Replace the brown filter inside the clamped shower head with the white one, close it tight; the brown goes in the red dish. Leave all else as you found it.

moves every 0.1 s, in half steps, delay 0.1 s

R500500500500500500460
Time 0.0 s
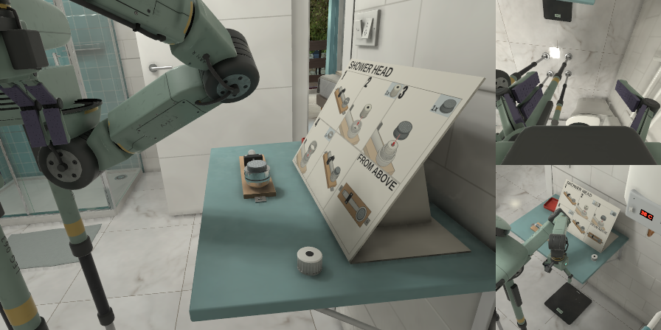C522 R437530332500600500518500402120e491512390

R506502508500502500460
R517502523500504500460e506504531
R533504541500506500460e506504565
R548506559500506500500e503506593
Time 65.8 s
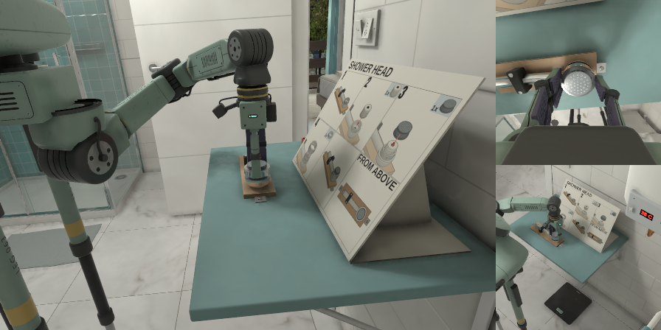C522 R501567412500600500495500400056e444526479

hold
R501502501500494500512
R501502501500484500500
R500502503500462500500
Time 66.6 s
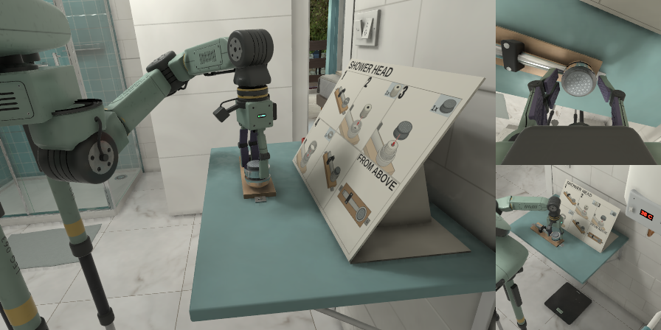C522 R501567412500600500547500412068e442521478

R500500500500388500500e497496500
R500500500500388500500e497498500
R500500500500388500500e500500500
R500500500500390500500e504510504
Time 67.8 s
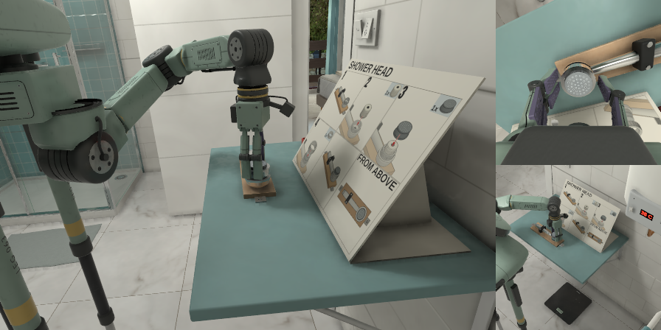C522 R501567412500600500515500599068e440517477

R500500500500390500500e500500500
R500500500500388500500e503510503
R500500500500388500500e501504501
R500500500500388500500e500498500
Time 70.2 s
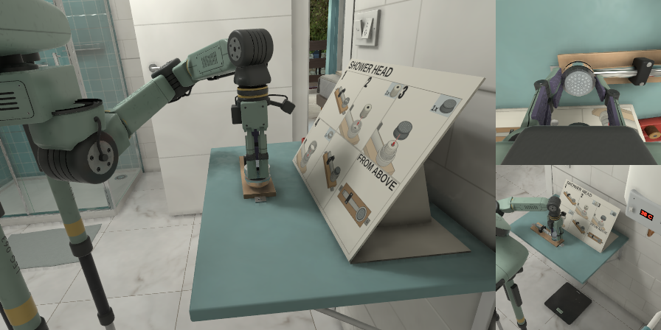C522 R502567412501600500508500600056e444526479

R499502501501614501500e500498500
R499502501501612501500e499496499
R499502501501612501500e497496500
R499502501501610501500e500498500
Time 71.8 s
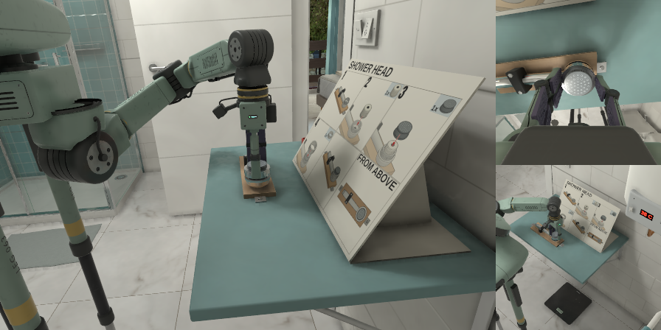C522 R501568412499600500495500400056e445527479

hold
R501502501500494500512
R501502501500484500500
R501502501500462500500
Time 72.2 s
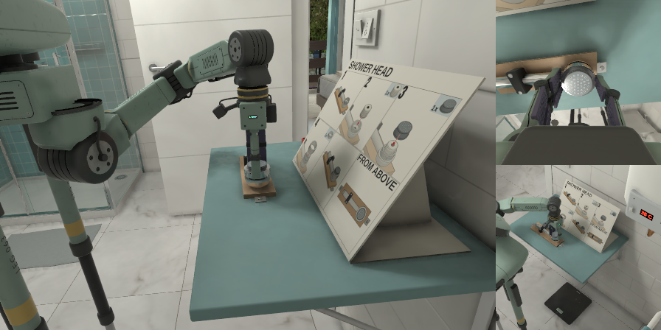C522 R501568412500600500497500400059e445527479

R500500500500438500500
R500498500501414499500
R500498500501398499500
R499500499499390499500e483472494
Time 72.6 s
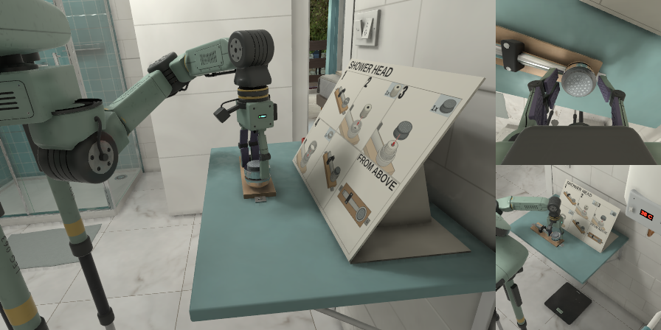C522 R501568412500600501547501412068e443521478

R500500500499388499500e491488497
R500500500500390500500e497496500
R500500500500390500500e500500500
R500500500500390500500e501504501
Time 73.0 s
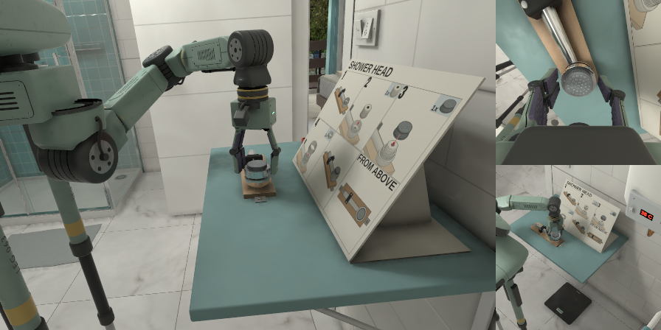C522 R501568412500600500597500475068e440517477

R500500500500386500500e501504501
R500500500500390500500e501504501
R500500500500390500500e497498500
R500498500500386500500e499502501
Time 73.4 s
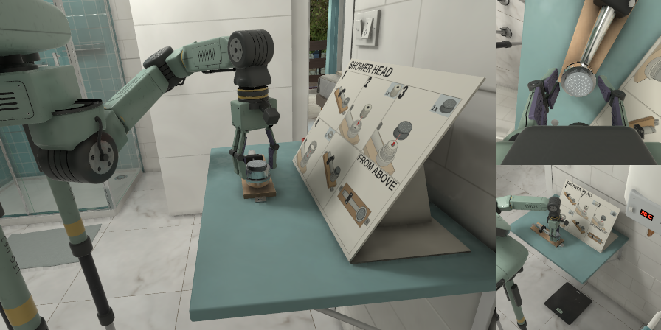C522 R501568412500600500584500555068e441518477

R500498500500388500500e497496500
R500500500500392500500e499498501
R500500500500388500500e499500501
R500500500500390500500e499496499
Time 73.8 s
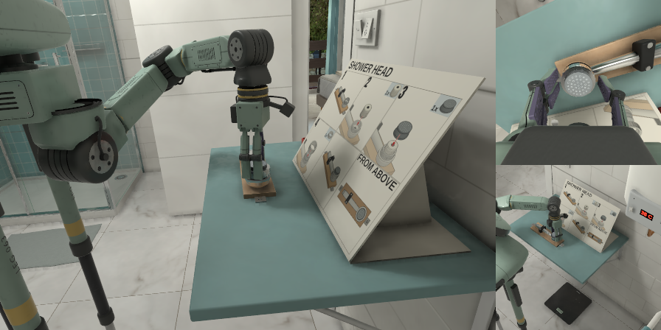C522 R501568412500600500515500599068e440517477

R500500500500388500500e500500500
R500500500500390500500e504510501
R500500500500388500500e500502500
R500500500500388500500e503504500
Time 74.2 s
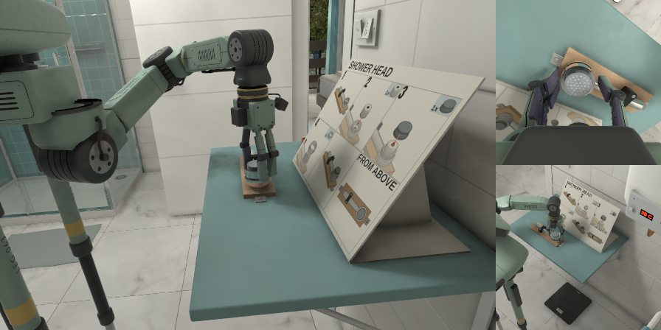C522 R501568412500600500437500578068e440518478

R500500500500386500500e497496500
R500500500500388500500e501498499
R500500500501396501500
R500500500500434500500
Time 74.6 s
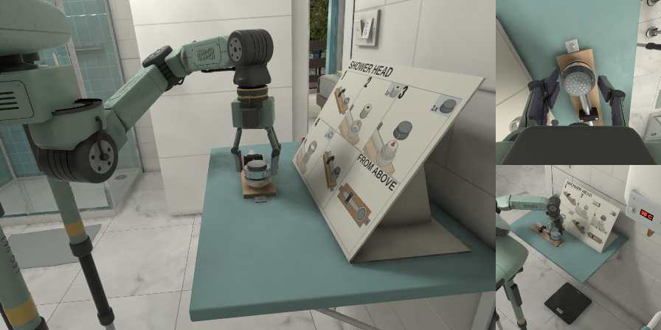C522 R501567412500600500400500506068e440517478

R500500500500476500500
Re501506501
R500500500
hold
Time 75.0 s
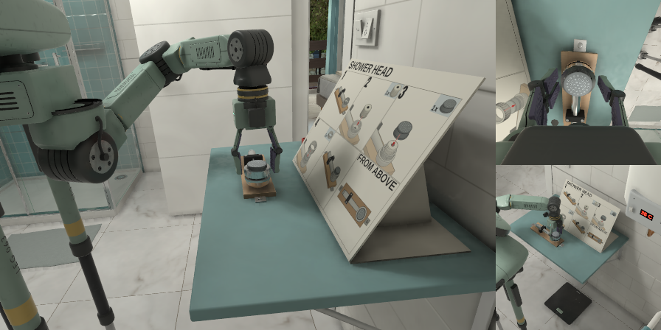C522 R501568412500600500401500486068e439514477

R500500500500502500460
R500500500500506500460
R500500500500516500460
R500500500500538500460
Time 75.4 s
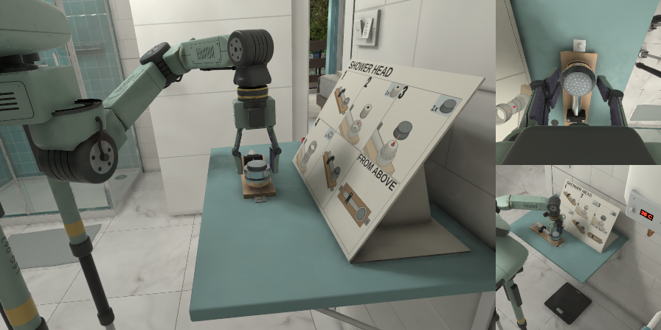C522 R501567412500600500401500489061e439515477

R500500500500560500460
R500500500500586500490
R500500500500604500490e526554511
R500502500500610500490e518538507
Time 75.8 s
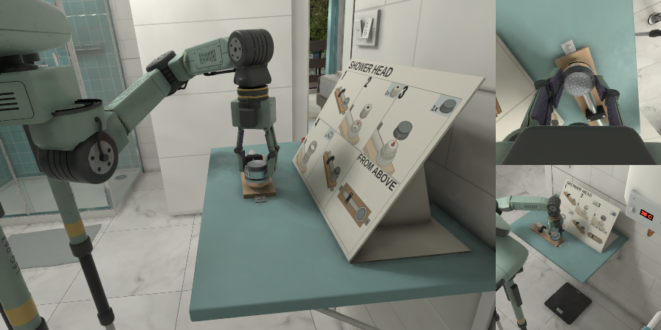C522 R501567412500600500408500540056e442520478

R500502500500610500500e509516503
R500502500500610500500e496496501
R499502501500612500500e497498500
R499502501500612500500e497498500
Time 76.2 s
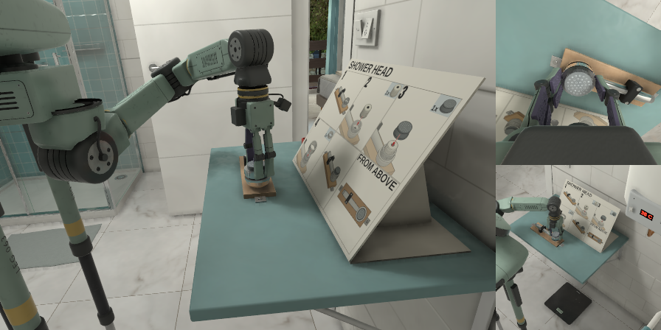C522 R502568412500600500468500595056e444525479

R499502501500612500500e504510501
R499502501500610500500e503508500
R499502501500610500500e497498500
R499502501500612500500e500502500
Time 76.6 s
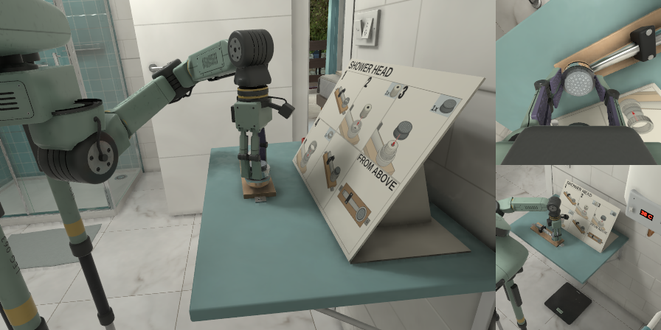C522 R502568412500600500549500587056e445526479

R499502501500612500500e497496500
R499502501500614500500e497498500
R499502501500610500500e497498500
R499502501500612500500e497496500
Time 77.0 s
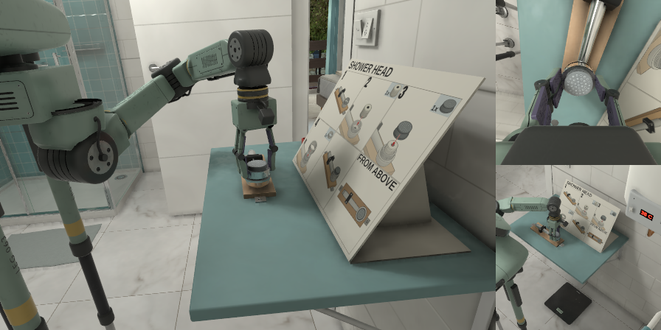C522 R501568411500600500597500523056e444526479

R499502501500610500500e501506501
R500502503500612500500e500502500
R500502503500612500500e501506501
R500502503500612500500e497498500
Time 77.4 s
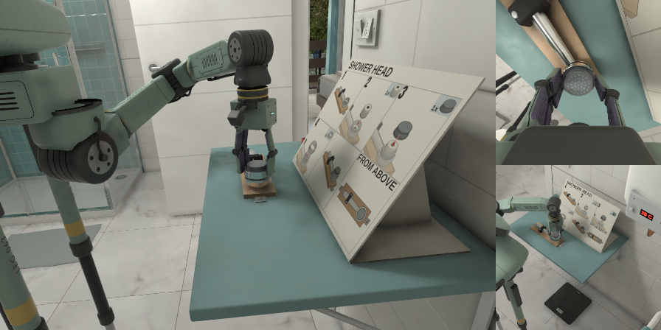C522 R501568411500600500583500444056e444526479

R500502503500612500500e500502500
R500502503500610500500e500502500
R501502501500606500500e500498500
R501502501500568500500
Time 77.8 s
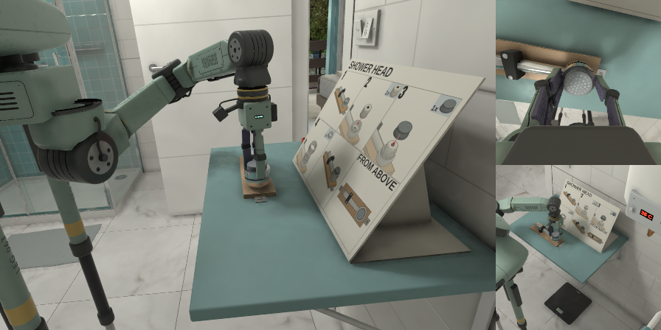C522 R501568412500600500514500401056e444526479

R501502501500524500500
hold
hold
R501502501500494500512
R501502501500484500500
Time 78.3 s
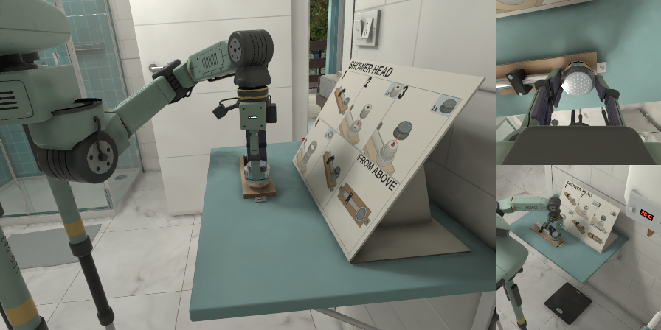C522 R501568412500600500494500400056e445526479

R501502501500460500500e487476496
R500500500500438500500
R499498499501414499500
R500500500500396500500e486470494
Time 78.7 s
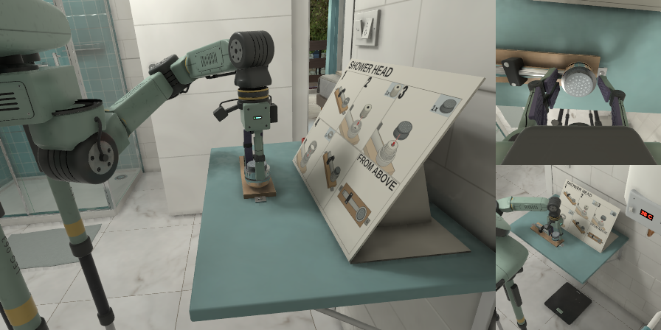C522 R501568412500600500521500402068e443522479

R500500500500390500500e489480497
R500500500500390500500e497498500
R500500500500388500500e496498501
R500500500499388499500e499502501
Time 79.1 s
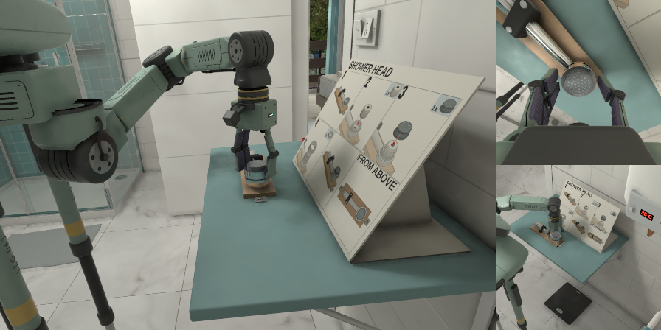C522 R501568412500600500585500447068e440517477

R500498500500386500500e501502501
R500500500500386500500e499496499
R500500500500388500500e500500500
R500500500500390500500e499498499
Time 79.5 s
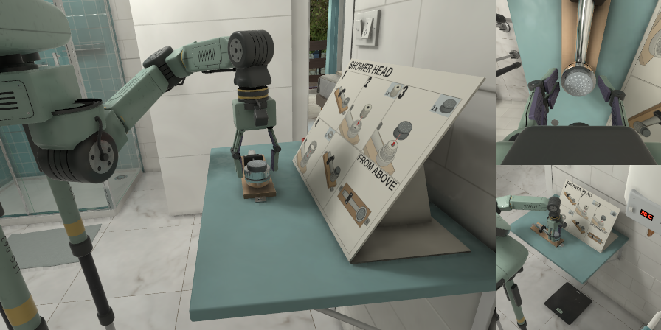C522 R501568412500600500596500528068e440517477

R500500500500388500500e500500500
R500500500500388500500e504508501
R500500500500390500500e501504501
R500500500500388500500e500500500
